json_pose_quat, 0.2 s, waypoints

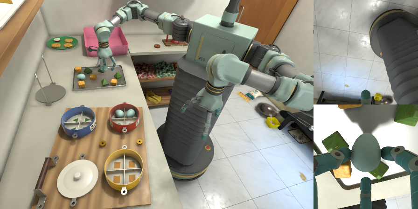R 268 -594 87, 0 0 -100, -100 0 0, 50, tips 0 -31 146, 27 16 148, -32 19 147. L 438 113 238, 0 0 -100, 0 -100 0, 142, tips 0 82 147, 71 -41 147, -71 -41 147. Base. Camera 940 176 732, -64 -34 -69, -55 83 10
{"right": {"position": [0.268, -0.594, 0.087], "rotation": [0.001, -0.706, 0.709, -0.002], "gripper": 0.050, "thumb": [0.000, -0.031, 0.146], "index": [0.027, 0.016, 0.148], "middle": [-0.032, 0.019, 0.147]}, "left": {"position": [0.438, 0.113, 0.238], "rotation": [0.001, -1.000, 0.000, 0.001], "gripper": 0.142, "thumb": [0.000, 0.082, 0.147], "index": [0.071, -0.041, 0.147], "middle": [-0.071, -0.041, 0.147]}, "base": [0.000, 0.000, 0.000]}

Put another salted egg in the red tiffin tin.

{"right": {"position": [0.288, -0.558, 0.114], "rotation": [-0.002, -0.687, 0.727, -0.004], "gripper": 0.047, "thumb": [0.000, -0.028, 0.145], "index": [0.025, 0.014, 0.148]}, "left": {"rotation": [0.000, -1.000, 0.000, 0.000]}}
